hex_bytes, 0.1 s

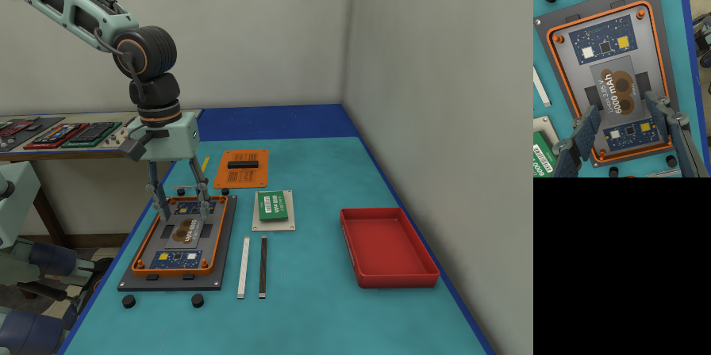R -173 342 462, 1 100 1, -100 1 3, 64. Base. Camera 400, -2 52 86, 100 4 0

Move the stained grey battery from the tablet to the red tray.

8287FD85880080080089B800800800
